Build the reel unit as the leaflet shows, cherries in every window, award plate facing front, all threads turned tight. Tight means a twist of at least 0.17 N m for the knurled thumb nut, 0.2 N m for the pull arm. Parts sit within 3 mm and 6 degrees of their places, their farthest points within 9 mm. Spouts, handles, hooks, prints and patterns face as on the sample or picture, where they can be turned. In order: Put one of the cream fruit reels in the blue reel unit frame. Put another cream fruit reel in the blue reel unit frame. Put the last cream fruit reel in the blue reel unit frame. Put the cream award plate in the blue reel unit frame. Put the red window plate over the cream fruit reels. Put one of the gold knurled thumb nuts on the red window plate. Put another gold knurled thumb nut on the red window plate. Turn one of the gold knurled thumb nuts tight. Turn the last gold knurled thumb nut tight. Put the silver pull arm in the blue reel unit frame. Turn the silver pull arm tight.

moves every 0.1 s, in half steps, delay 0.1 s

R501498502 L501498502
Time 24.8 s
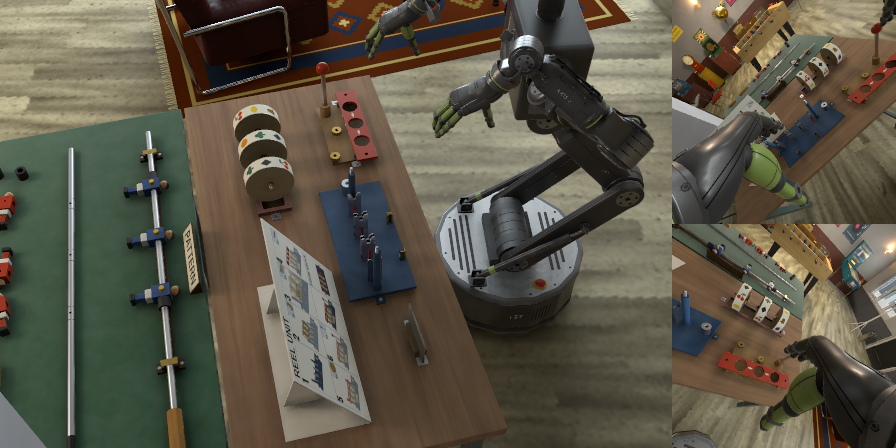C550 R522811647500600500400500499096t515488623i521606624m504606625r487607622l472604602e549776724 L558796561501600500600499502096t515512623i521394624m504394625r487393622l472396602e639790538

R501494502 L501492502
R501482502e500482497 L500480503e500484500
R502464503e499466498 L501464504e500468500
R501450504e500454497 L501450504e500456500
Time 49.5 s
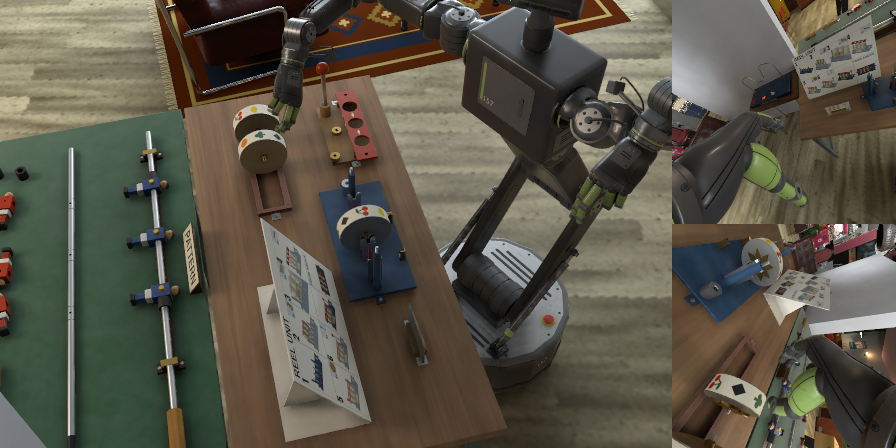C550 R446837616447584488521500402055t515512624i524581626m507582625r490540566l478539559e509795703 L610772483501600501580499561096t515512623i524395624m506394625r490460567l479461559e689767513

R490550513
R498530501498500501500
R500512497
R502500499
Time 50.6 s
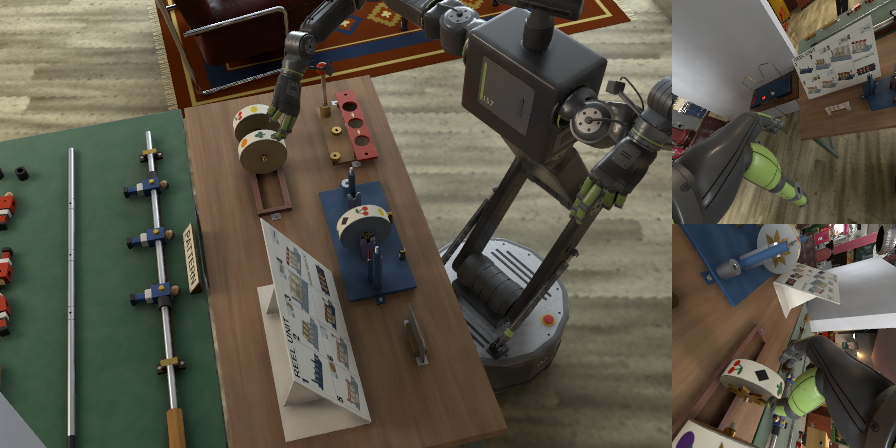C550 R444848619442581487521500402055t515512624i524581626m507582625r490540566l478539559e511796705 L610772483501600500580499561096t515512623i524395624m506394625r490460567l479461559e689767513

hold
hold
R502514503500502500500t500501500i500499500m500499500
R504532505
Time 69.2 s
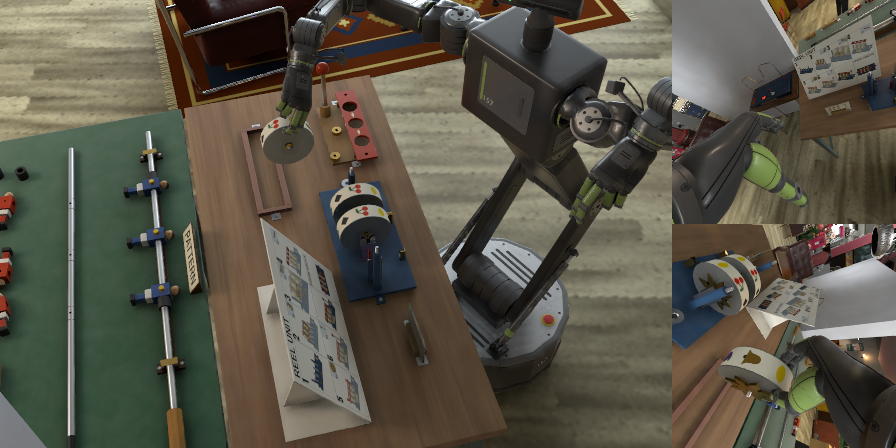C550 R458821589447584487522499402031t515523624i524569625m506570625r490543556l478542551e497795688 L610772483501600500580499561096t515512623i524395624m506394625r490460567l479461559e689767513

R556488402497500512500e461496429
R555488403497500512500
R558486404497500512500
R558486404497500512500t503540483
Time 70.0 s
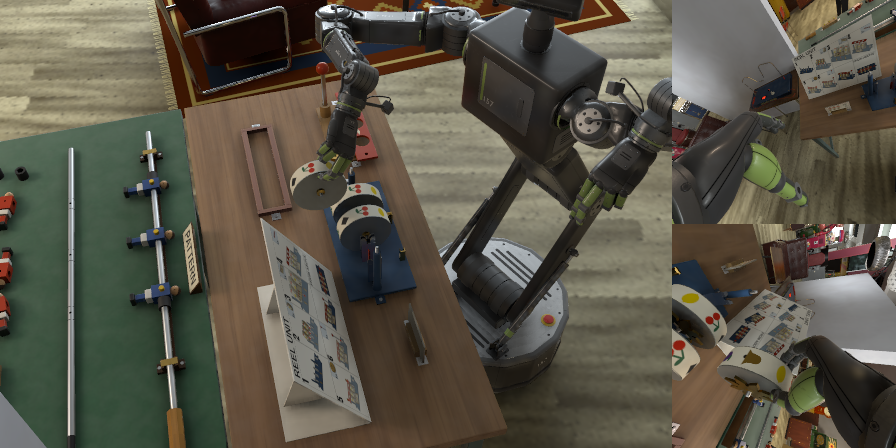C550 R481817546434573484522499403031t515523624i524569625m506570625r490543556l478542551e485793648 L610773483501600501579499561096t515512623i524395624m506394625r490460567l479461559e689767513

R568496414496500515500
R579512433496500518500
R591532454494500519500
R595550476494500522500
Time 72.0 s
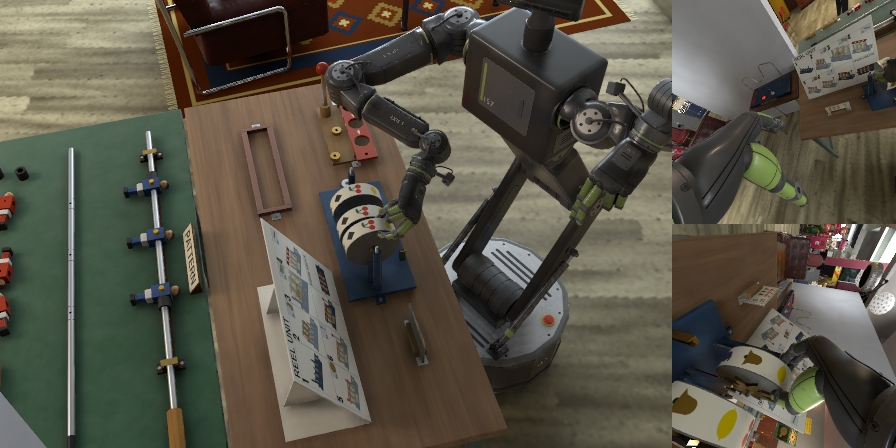C550 R511843529419554480523499403031t514523624i524569625m506570626r490543556l478542551e491808616 L610773482501600501580499561096t515512623i524395624m506394625r490460567l479461559e689767513

hold
R504510505498502507500
R508522504496504511500
R511528504496504511500
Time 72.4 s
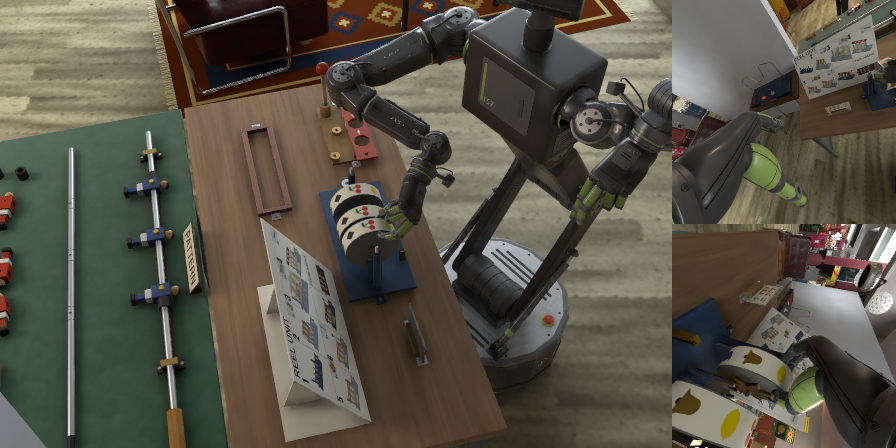C550 R511845529417552480522498402031t514523624i524570625m506570626r490543556l478542551e492809616 L610773483501600501580499561096t515512623i524395624m506394625r490460567l479461559e689767513

R508526504496504508500
R504522505
R502518503
R501514502498500501500
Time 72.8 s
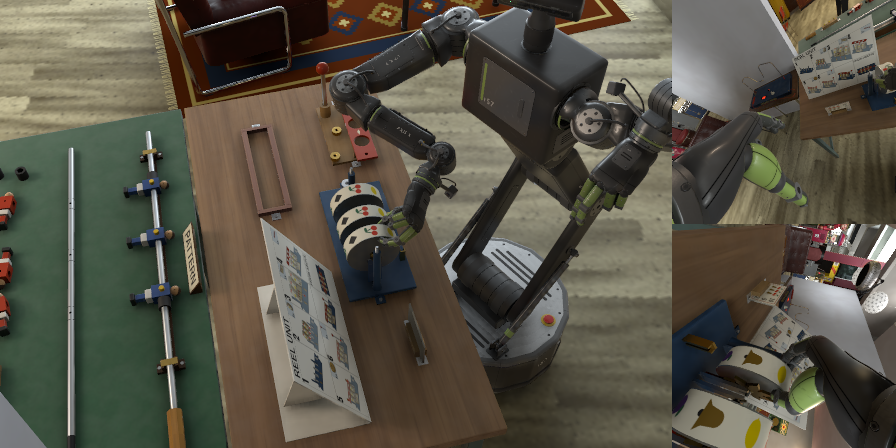C550 R513851529414548481520497402031t514523624i524569625m506570626r490543556l478542551e494814613 L610773482501600501580499561096t515512623i524395624m506394625r490460567l479461559e689767513

R500512503
R500506503
hold
R501498504
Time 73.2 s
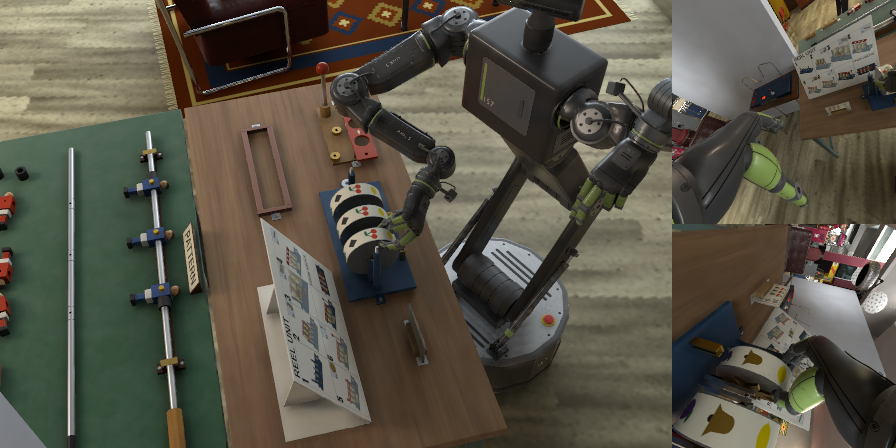C550 R512853529414548481520497402031t514523624i524569625m506570626r490543556l478542551e494816614 L610773483501600501580499561096t515512623i524395624m506394625r490460567l479461559e689767513

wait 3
R500498503t501521494i499489497m500489496
Rt501500500i500499500m500499500
Rt500498500i500502500m500502500
Rt500496500i500504500m500504500
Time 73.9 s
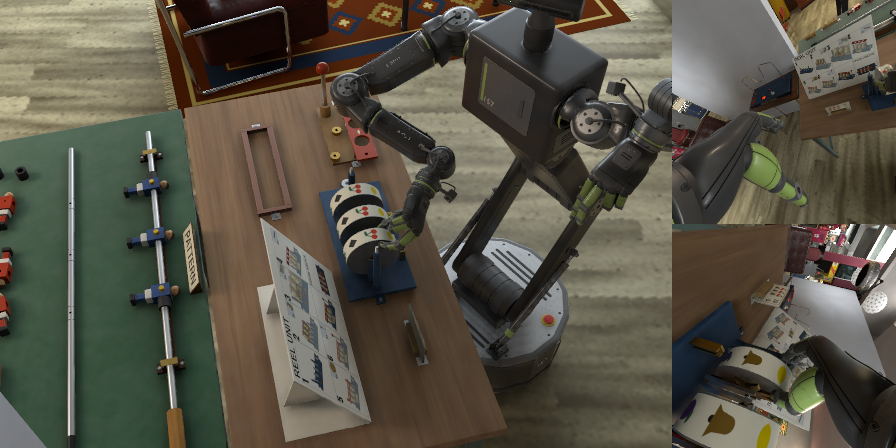C550 R512853529414547481520497402034t514522624i524570625m506571626r490543556l478542551e494816614 L610773483501600501580499561096t515512623i524395624m506394625r490460567l479461559e689767513

Rt500491499i500509500m500509499r500499502l500499501
Rt501492500i500509500r500497503l500498504
Rt501496500i500504500m500503500r500498506l500499503
Rt501501500i500499500r500499504l501499505
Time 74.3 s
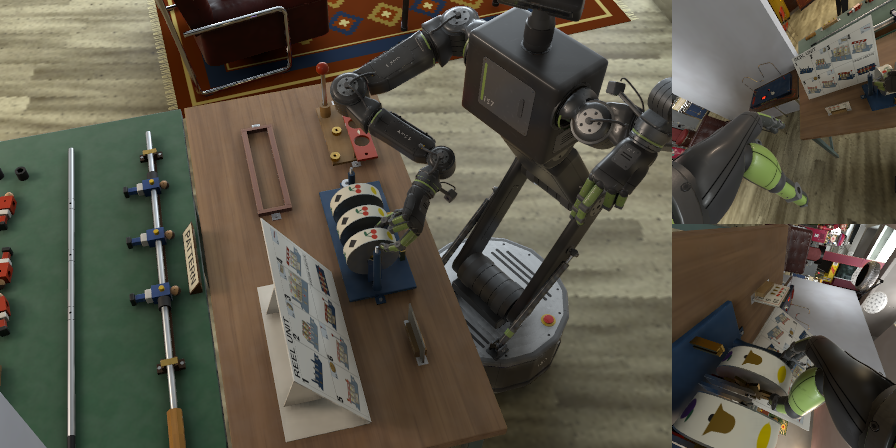C550 R512853529414547481520497402051t514514624i524579625m506580625r490540558l478540553e494816614 L610773483501600501580499561096t515512623i524395624m506394625r490460567l479461559e689767513

Rt500502500i500498500r500500503l501499504
Rr500500502l501499504
Rr500500502l500500502
Rt500501500r500500502l500500502
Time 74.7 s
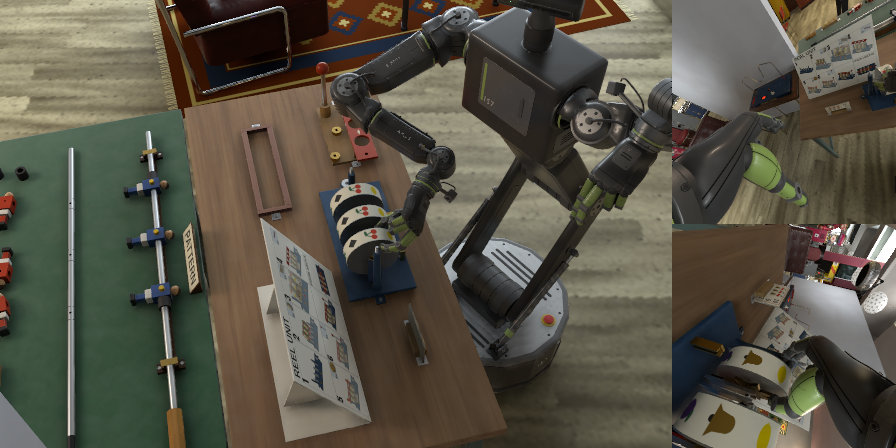C550 R512853529414547481520497402048t515515624i524578625m506578626r490540564l479539559e494816614 L610773483501600501580499561096t515512623i524395624m506394625r490460567l479461559e689767513

Rr500500502
R500484503r500500502
R501462504502500499500e496478495
R500450503501500492500e492466499
R500452503503500480500
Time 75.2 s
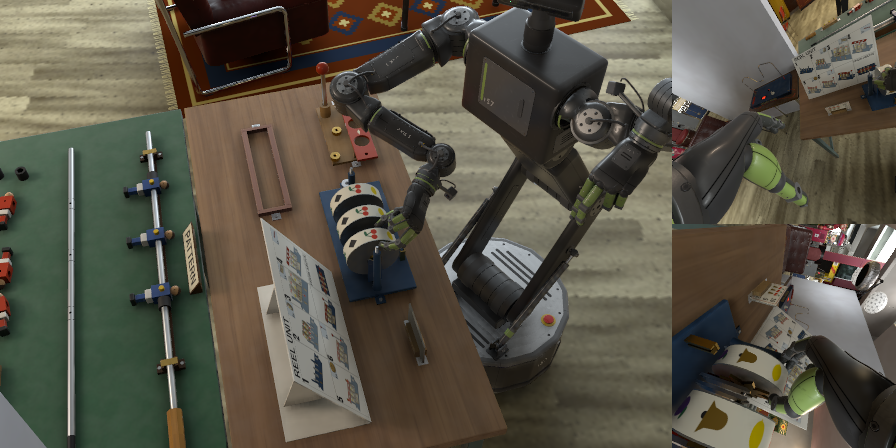C550 R512850529414548481520497402047t515516624i524578625m506578626r490540566l479539560e494814613 L610773483501600501580499561096t515512623i524395624m506394625r490460567l479461559e689767513

R498456501504502472500
R497462502506502465500
R497468502507502462500
R497470502507502462500
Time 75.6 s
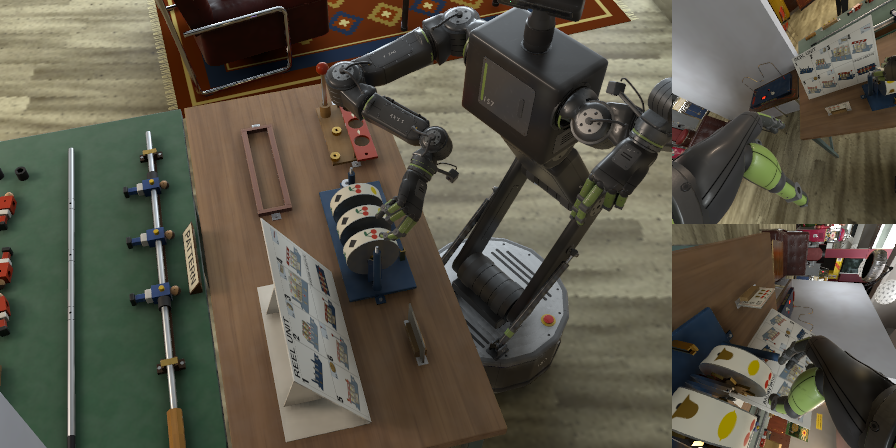C550 R512841529427567484518497402047t515516624i524578625m506578626r490540566l479539560e491808617 L610773483501600501580499561096t515512623i524395624m506394625r490460567l479461559e689767513

R497468502507502462500
R497468502507502462500
R496470501507502462500
R496472501507502462500
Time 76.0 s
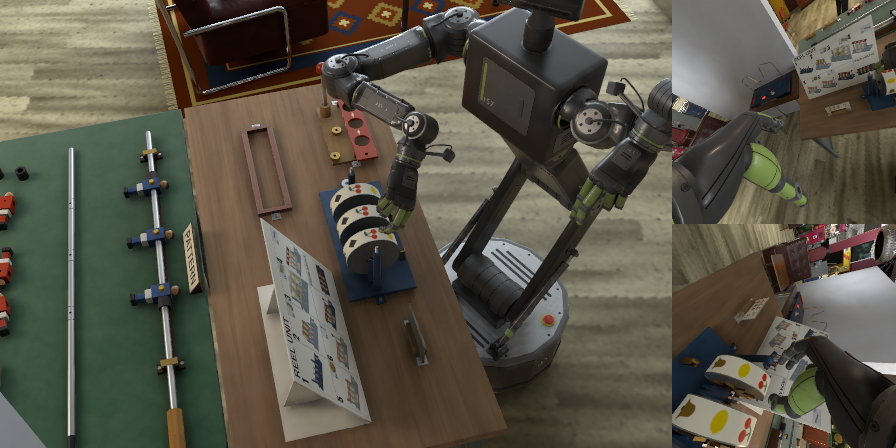C550 R512835529448585489516497401047t515516624i524578625m506578626r490540566l479539560e489805620 L610773483501600501580499561096t515512623i524395624m506394625r490460567l479461559e689767513

R497472502507502462500e496488508
R495474504506502465500e496488508
R495476504506500471500
R498482501504500479500
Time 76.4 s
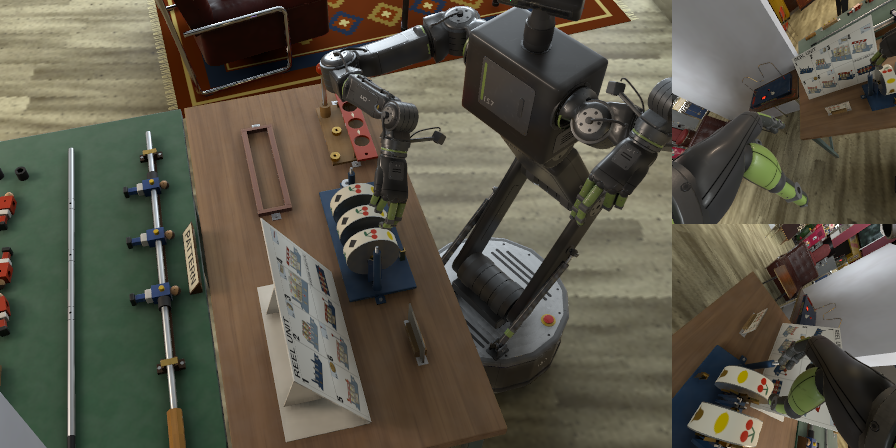C550 R512831529472596494514498401047t515516624i524578625m506578626r490540566l479539560e489803621 L610773483501600501580499561096t515512623i524395624m506394625r490460567l479461559e689767513

R500488503502500489500
hold
R500498503499502498500
hold
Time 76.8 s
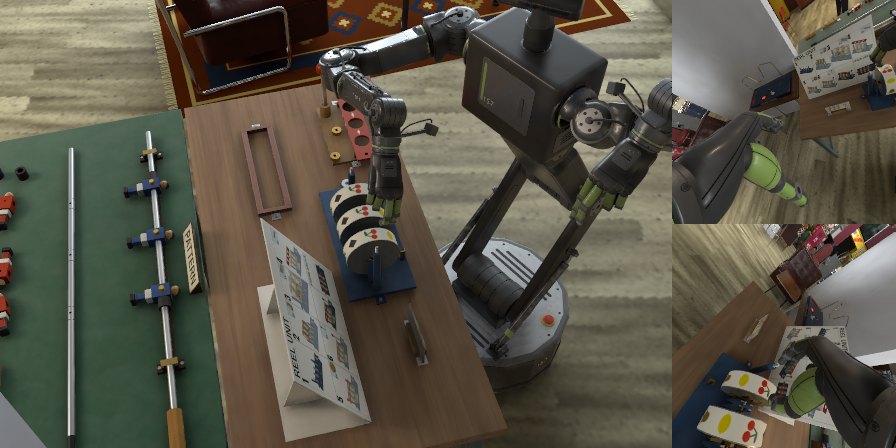C550 R512829529479598496514498401047t515516624i524578625m506578626r490540566l479539560e489803622 L610773483501600501580499561096t515512623i524395624m506394625r490460567l479461559e689767513

R500498503500500500500
B501503497
B503512486
B506524472
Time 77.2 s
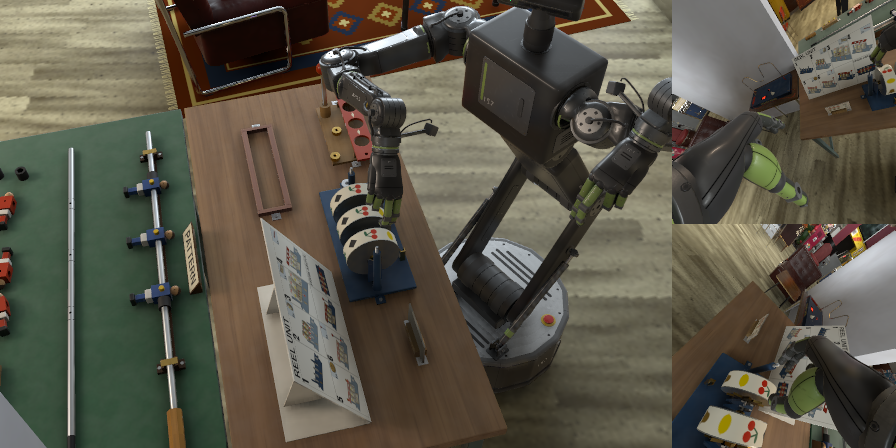C550 R512829529480598496513498401047t515516624i524578625m506578626r490540566l479539560e490803621 L609772482501600500580499560096t515512623i524395624m506394625r490460567l479461559e689767510

B510536459
B513544450
B514549445
B514549445
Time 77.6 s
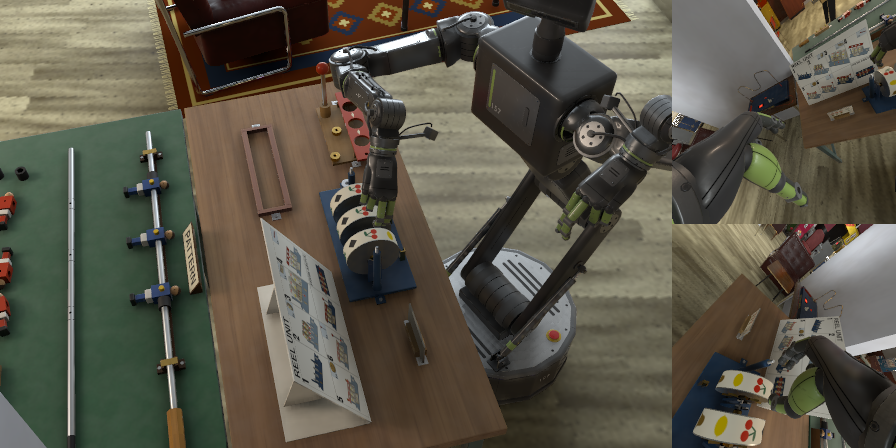C550 R509829526479598498500498400047t515516624i524578625m506578626r490540566l479539560e499803620 L600772467501600500587499549096t515512623i524395624m506394625r490460567l479461559e680767482

B513545449
B511536458
B508526470
B504513484
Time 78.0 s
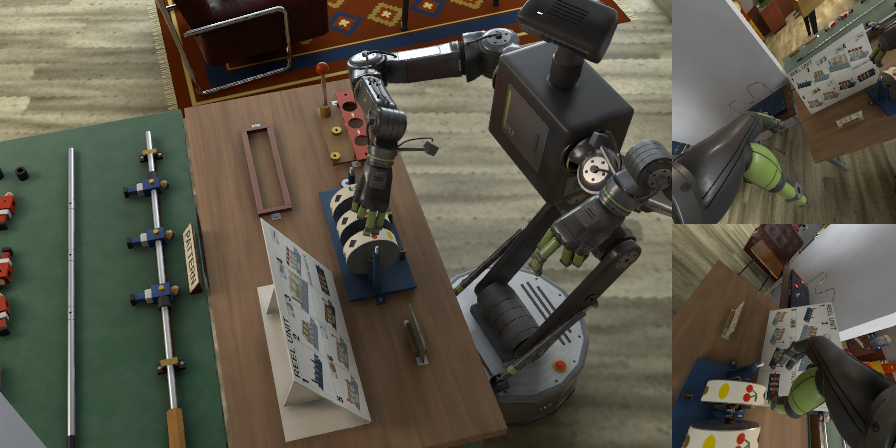C550 R504829522479598502486499401047t515516624i524578625m506578626r490540566l479539560e507803619 L586773450501600501593499537096t515512623i524395624m506394625r490460567l479461559e669766458

hold
hold
R504496505
hold
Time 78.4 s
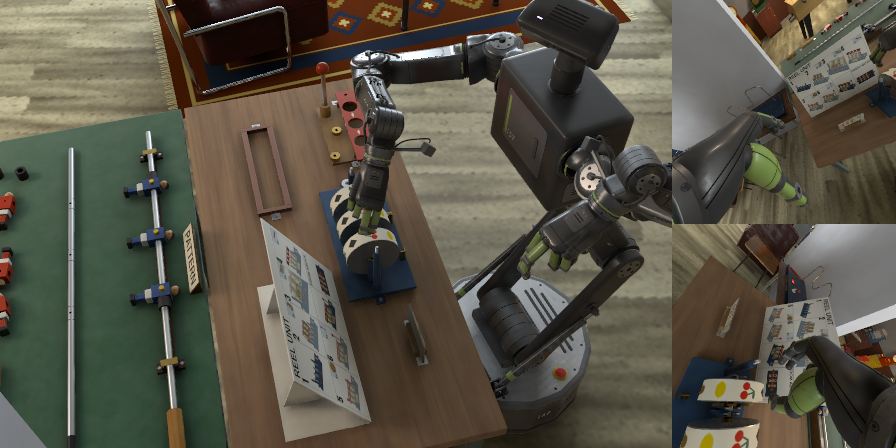C550 R503829524479598501484498401047t515516624i524578625m506578626r490540566l479539560e508803619 L584772451501600500594499535096t515512623i524395624m506394625r490460567l479461559e669767457

hold
hold
hold
hold
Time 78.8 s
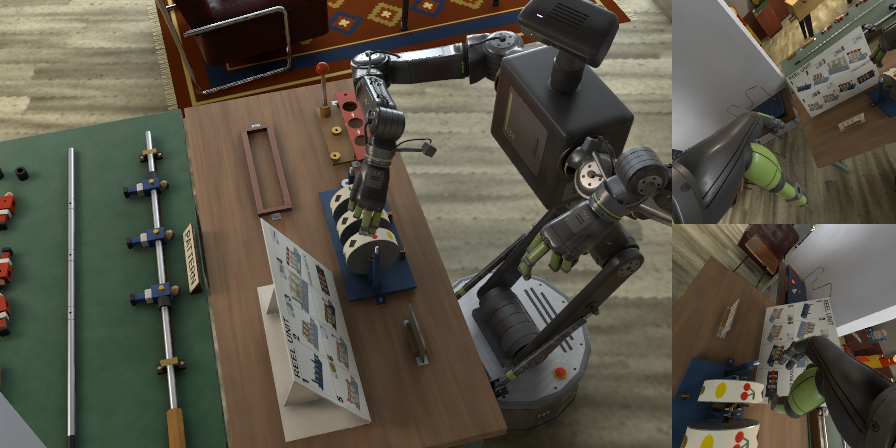C550 R503829522479598502484499401047t515516624i524578625m506578626r490540566l479539560e508803618 L584773449501600501594499535096t515512623i524395624m506394625r490460567l479461559e668767456

hold
R500498507t500498500i500501500m500501499 L501498504t500499500i500501500m500501500
R498498524499506498500t500487500i500512500m500512499 L494510505t500488501i500515501m500512500
R493498548499512496500m500512500 L485522506500502503500
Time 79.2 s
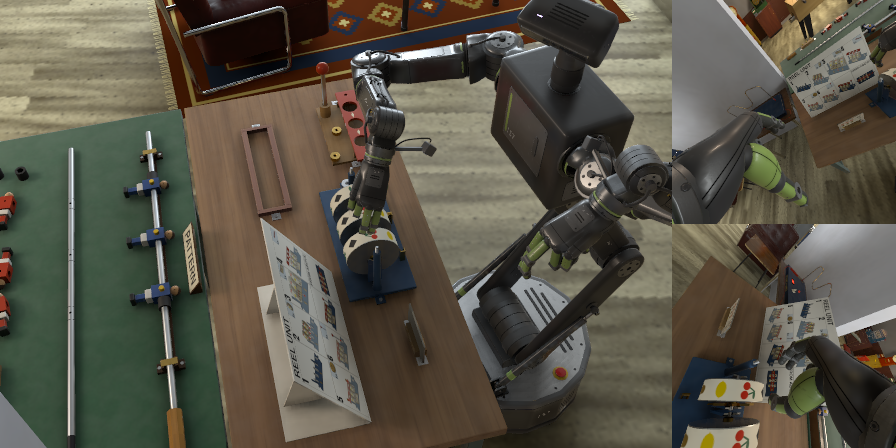C550 R503829523479598502484498401049t515515624i524578625m506579625r490540566l479539560e508803620 L584773450501600500594499535096t515511623i524396625m506395625r490460567l479461559e668767456

R486498578498518494500 L474536512t500486501i500513500m500512500
R485498599497522492500 L468546517500502503500t500488500i500511500m500512500
R483498610496524491500i500501500 L462554519498502504500t500487500i500512500m500512500
R483498610496524491500 L459556519498504504500t500487500i500512500m500512500
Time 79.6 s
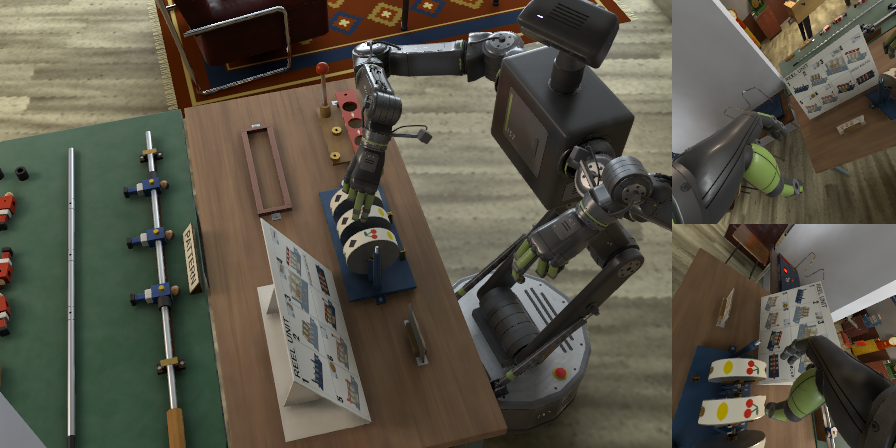C550 R500829541484599502470497405072t515503624i524590625m506590625r490540566l479539560e510805638 L577782452499600500594501534066t515494624i524415625m506412625r490460567l479461559e666772452

R485498609498524491500 L458560517498504504500t500488500i500512500m500512500
R484496608498524491500 L456562515499502506500t500490500i500512500m500512500
R482498609497526490500e548488599 L456560515499502506500t500491500i500505500m500512500
R483500610496526491500 L458560517498504504500t500491500i500505500m500505500
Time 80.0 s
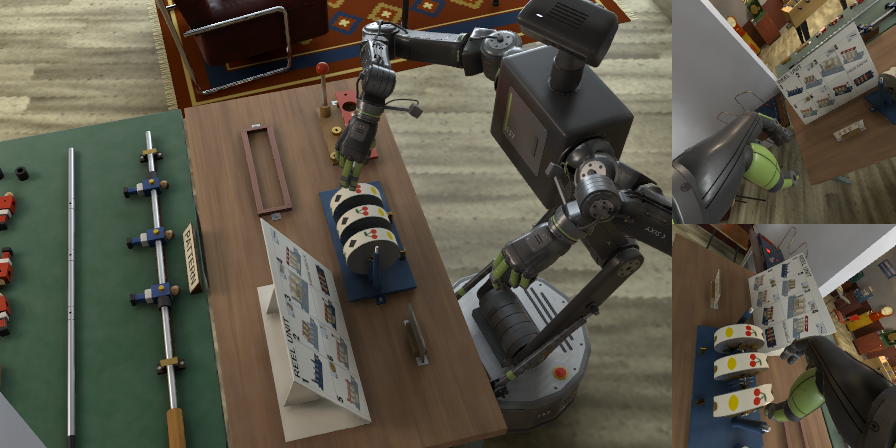C550 R497829561490599502455497411072t515503624i524590625m506590625r490540566l479539560e516805654 L569794455496600499595504532040t515481624i524428626m506425625r490460567l479461559e663776449

R486504611497526492500 L458560517498504504500t500497500i500503500m500505500
R489510611498526494500 L458558517498502507500t500496500
R490516610498526494500 L458560517498502507500t501492498i499505499m500506498r500500499l500500499
R494520608498526494500 L458562517499504506500t500499500i500501500m500501500l500499500
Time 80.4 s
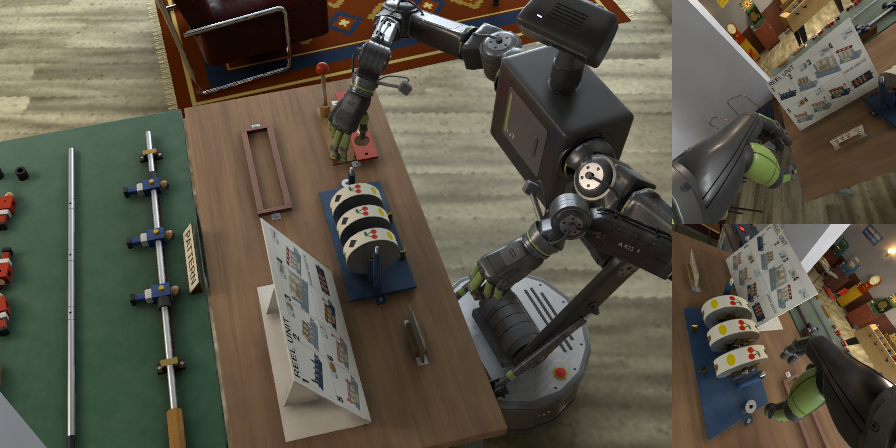C550 R494830587497600501436498423072t515503624i524590625m506590625r490540566l479539560e534802679 L558809459492600498595508529025t515474625i524434625m506433625r490460567l479461559e655784444

R497524605499526496500 L458560514t500501500e436604468
R498530604500528497500 L458560514498502504500t499503501l500500501e432612479
R500534600500528497500 L456560515496502505500i500499500
R503540600499526498500 L458562514498502504500
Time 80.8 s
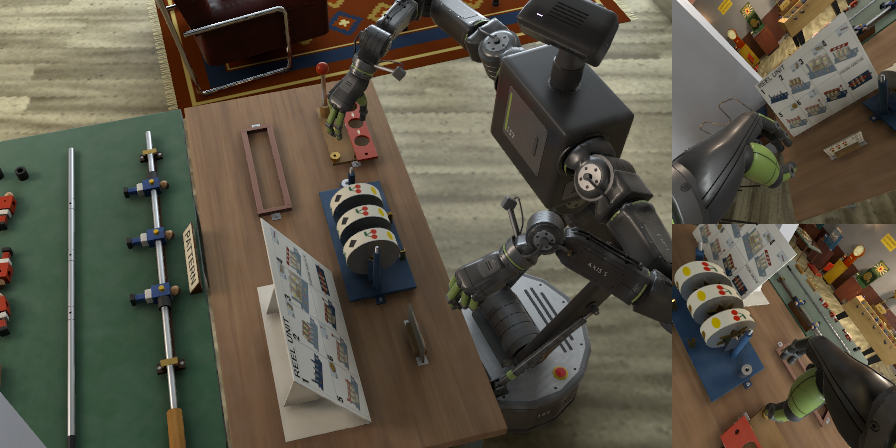C550 R493836610500600500422500437072t515503624i524590625m506590625r490540566l479539560e553794692 L549822462489599498596511527023t515473624i524434625m506434625r490460566l479461559e642804440

R504542602499526498500 L459560516498504504500
R506544601500528500500 L459560516498504504500
R506544601500528500500 L458562514499502506500
R506544598500526500500e559472508 L458562511499502506500
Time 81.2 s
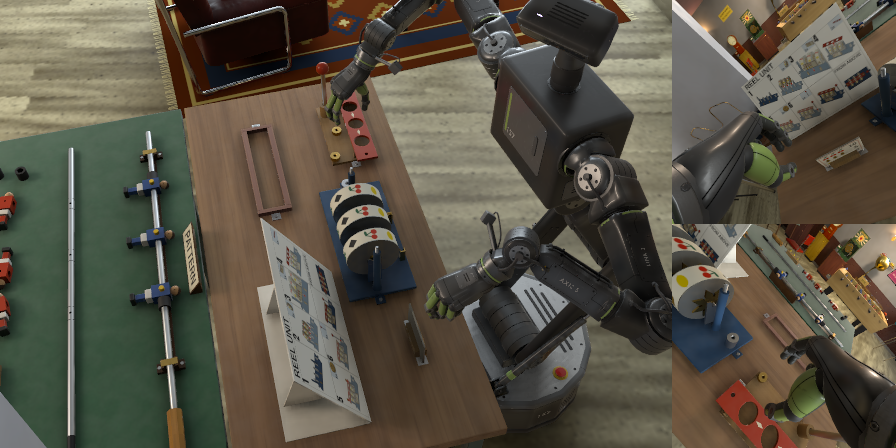C550 R494846632500600500411500454072t515503624i524590625m506590625r490540566l479539560e570785697 L539836466486599497596514524024t515473625i524434625m506434625r490460566l478461560e634817441

R504544598500526500500 L464566512498502504500
R504546595500526500500 L472566509498502504500
R504558582502524499500 L482562506
R505566559502518499500 L490554503
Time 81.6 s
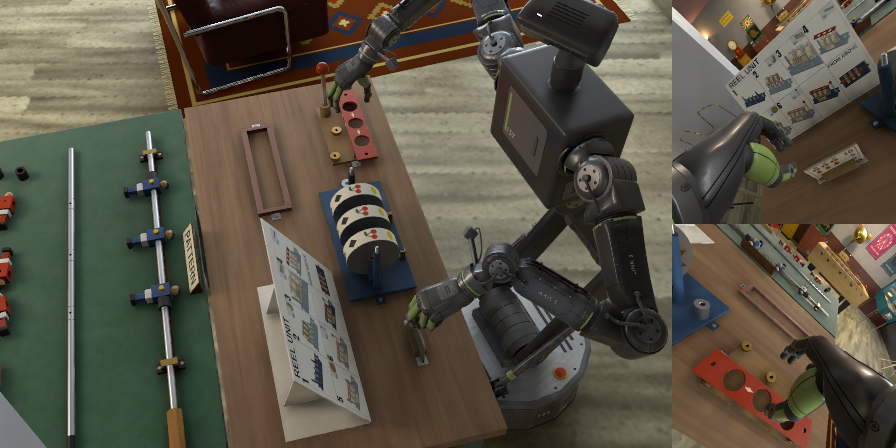C550 R494856653500600499404500472072t515503624i524590625m506590625r490540566l479539560e578781697 L532850468483599496596517522024t515473625i524434625m506434625r490460566l478461560e631826444

R503558533 L496540501
R501540512501502502500 L500526500
R500522500 L502512499
R500508497 L502504499
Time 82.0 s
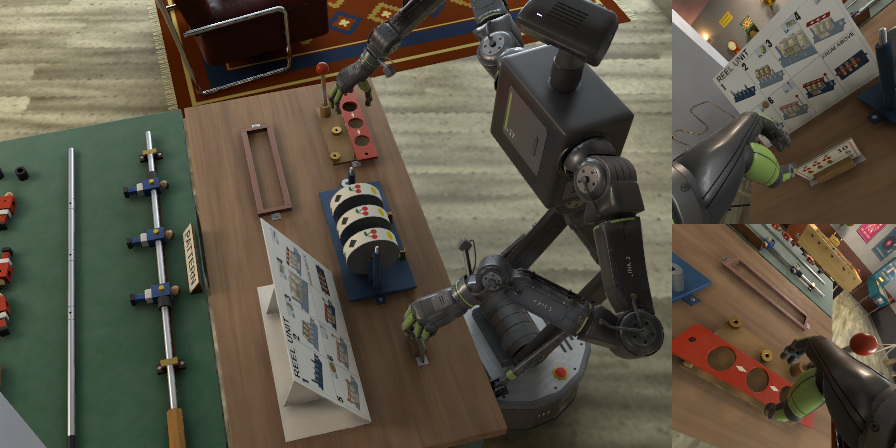C550 R495867659501600500403501477072t515503624i524590625m506590625r490540566l479539560e577782697 L531858468483599496596517522024t515473625i524434625m506434625r490460566l478461560e632829446

hold
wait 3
L502498499
R502498496 L503496498
hold
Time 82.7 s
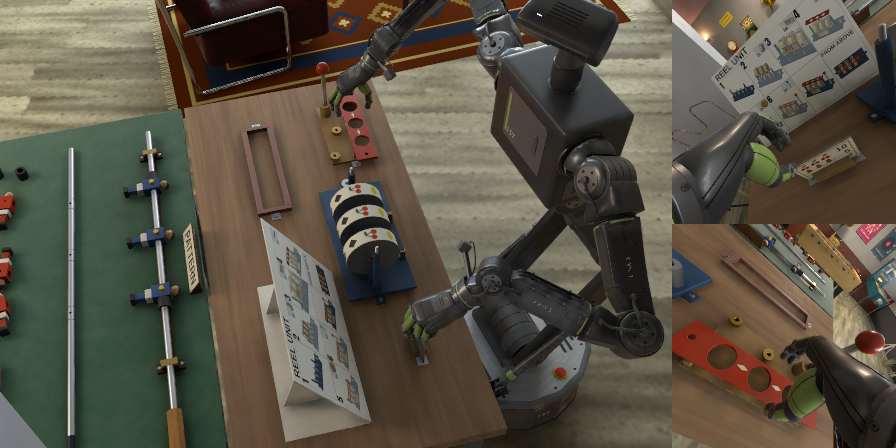C550 R495868659500600500403500477072t515503624i524590625m506590625r490540566l479539560e576782697 L531858468483599496596517522024t515473625i524434625m506434625r490460566l478461560e632829446

hold
hold
R504510499 L503514500500502500500
R507524502501502502500 L501528502499504498500
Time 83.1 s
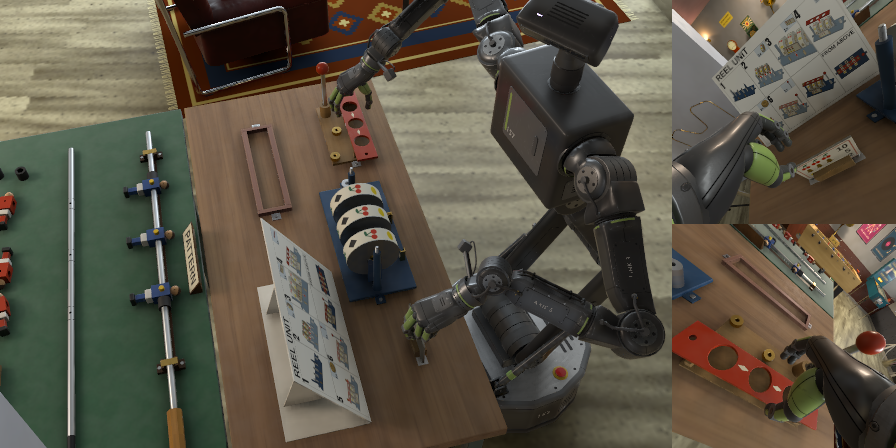C550 R495868658500600500403500477072t515503624i524590625m506590625r490540566l479539560e576783697 L531858468483598496596517522024t515473625i524434625m506434625r490460566l478461560e632829445

R505534504 L500536500499504498500
R504534502 L500534500
R502528499 L502530499
R502522499 L502524499
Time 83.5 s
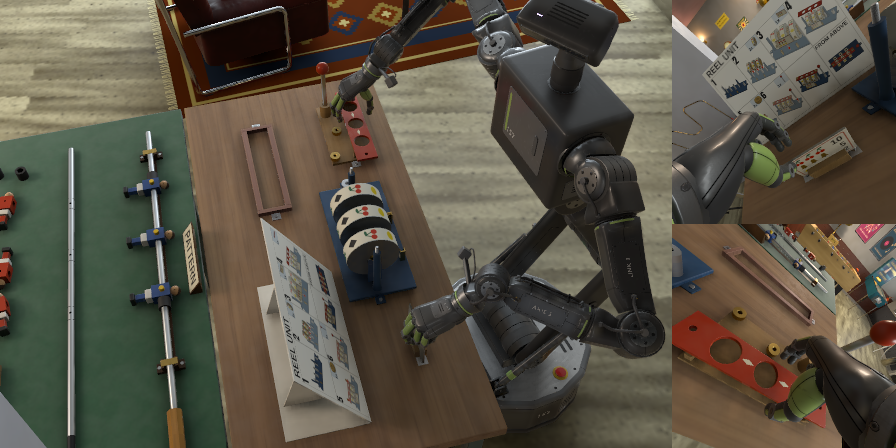C550 R496876659500600500402500478072t515503624i524590625m506590625r490540566l479539560e573785697 L531866469484599496597517520024t515473625i524434625m506434625r490460566l478461560e634831447

R502512499 L502512499
hold
hold
Rt500508500i500494500m500494500 Lt500494500i500505500m500505500
Rt500514500i500488500m500488500
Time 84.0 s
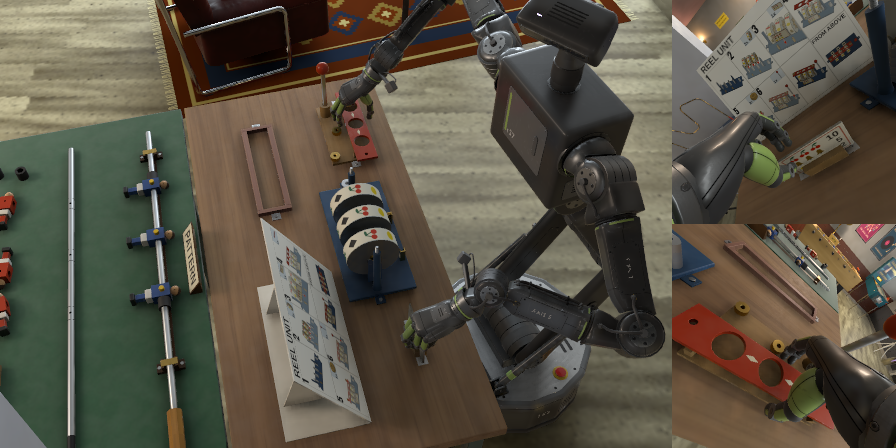C550 R496878659500600500402500478072t515503624i524590625m506590625r490540566l479539560e572786697 L531868468484599496597517520024t515473625i524434625m506434625r490460566l478461560e634832447

Rt500513500i500488500m500488500 Lt500494500i500505500m500505500
Rt500503500i500499500m500499500 Lt500495500i500505500m500505500
Rt501509500i499498500m500498499r500500499l500500498 Lt500495500i500505500m500505500
Rt501518498i499494499m500494498r500500497l501500497 Lt500495500i500505500m500505500
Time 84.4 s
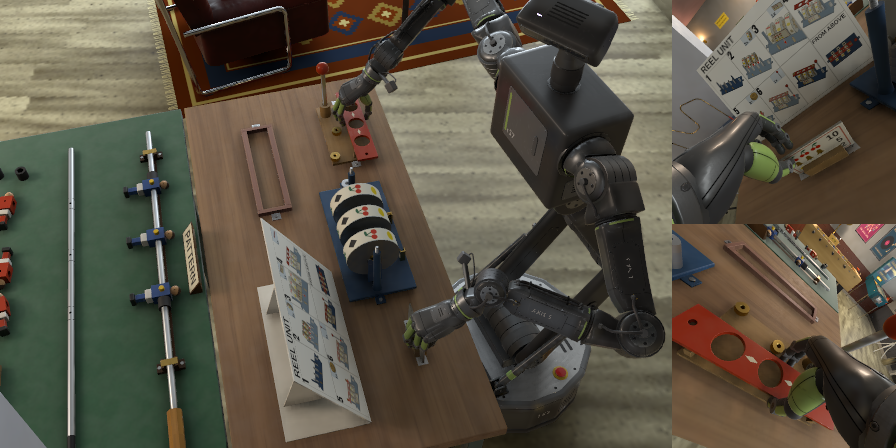C550 R496878659500600500402500478056t515511624i524582625m506582626r490540566l479539560e572786697 L531868468484599496597517520010t515466625i524441626m506441626r490460566l478461560e634832447

Rt501523497i499490499m500490498 Lt500495500i500506500m500506500
Ri499489499m500490498r500500497l501501497 Lt500495500i500505500m501505500
Rt502523496i499486499m500487498r500500497 Lt500498499m500501499
Rl500500498 Lt501490496i499504498m500503497r500500499l501500499
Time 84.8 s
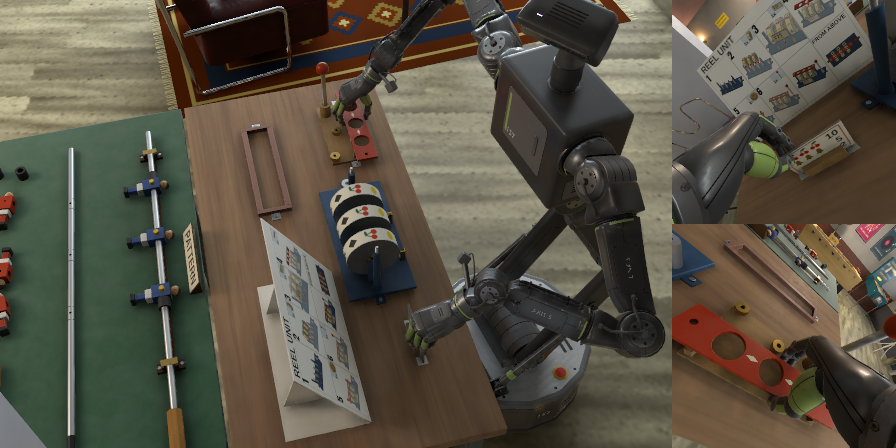C550 R496878659500600500402500478052t515514624i523582625m506582625r490540562l479540556e572786697 L531868468484599496596517520001t515462625i524446626m506446626r490460566l478461560e634832447

Rr500500497l500500498 Lt502481492i498507496m499507495r500500497l501500497
Rm500488497l500500498 Lt503476490i497510495m499510495
Lr500500497l501500497
R502496499r500501498l500501498 L500496500t503479491r500500497l501500497
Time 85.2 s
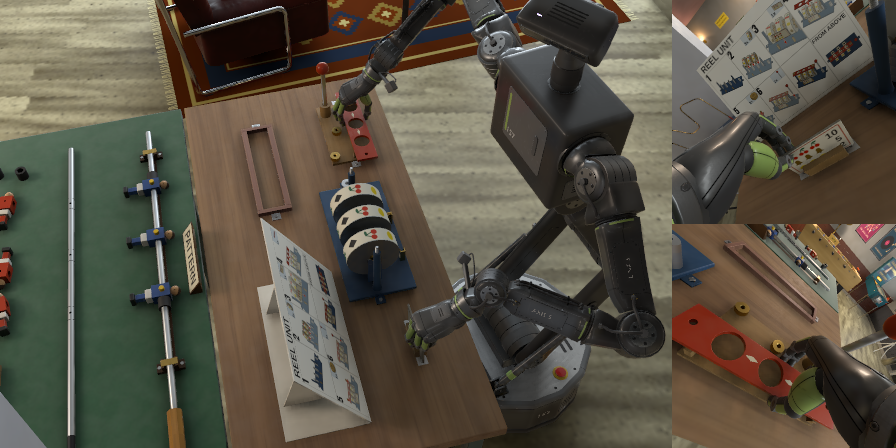C550 R496878659500600500402500478052t515514624i524581626m506581625r490540559l479540554e572786697 L531868468484599496597517520000t515460624i524446625m506446625r490460564l479461557e634832447

R500486500 L500478500
R500474500 L502458503r500500497l500500498
R502464499t501524495i499488498r500501499l500501499 L510446517r500499497l500500498
R505458496e521488502 L519444538500498503500
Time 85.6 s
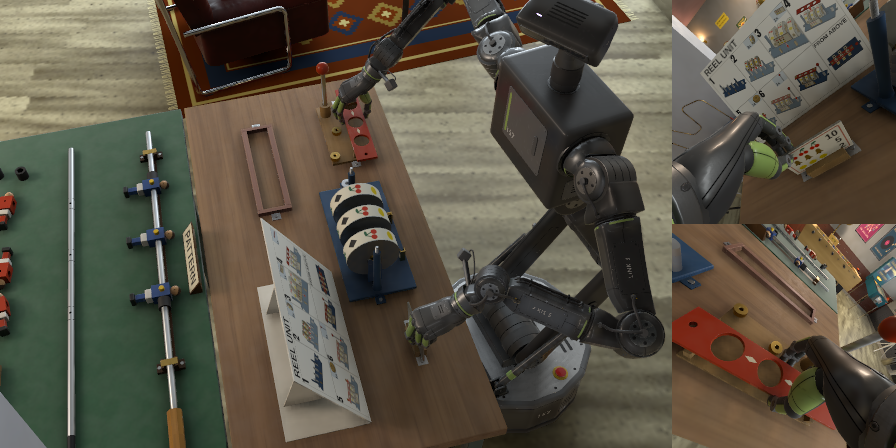C550 R496876659500600500402500478052t515514625i524581626m506581625r490541558l478541552e573785697 L531864469484599496597517520000t515460624i523446625m506446625r490460560l479461554e633831447

R505452496e524488502 L525444564499496506500r500499498l500499498
R507446492r499501499 L525448584499496506500
R507440490 L514462598
R508434481 L498476604501498502500r500499499l500499499
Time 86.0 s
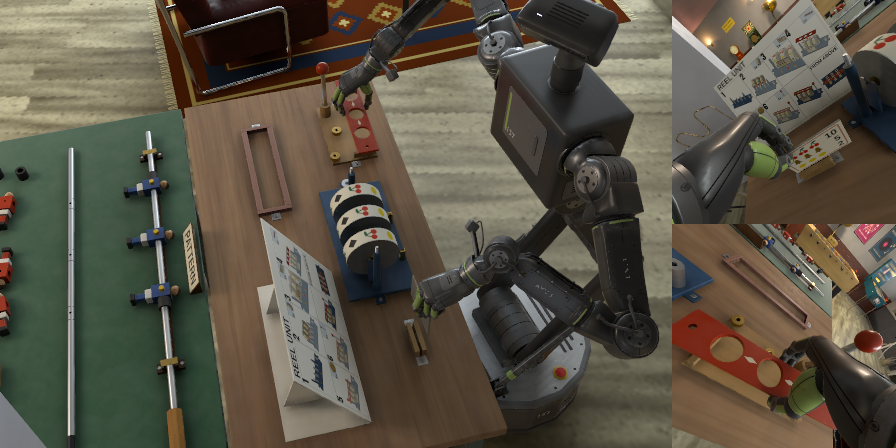C550 R496866658499600500402500478052t515514624i524580625m506581625r490542557l478542551e578782697 L535853481481598495596520522000t515460624i523446625m506446625r490459558l479460552e629832447

R506434471 L488484607
R504440462 L484488608
R503450450 L484490608r499499499l500499499
R501456442 L484490608
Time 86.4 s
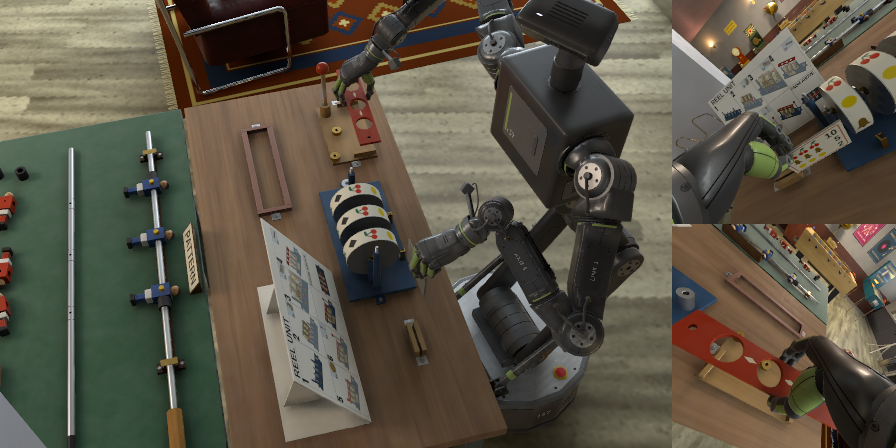C550 R497853653499600501402500478052t515514624i524580625m506581625r490542556l478542551e581779697 L534848504480598495595521523000t515460624i523446625m506446625r490458557l478459551e606845458

R499460436 L484490608
R501464434 L482490606502500499500e395482567
R499464433 L485496599e394434530
R499464433 L484506582e410420513
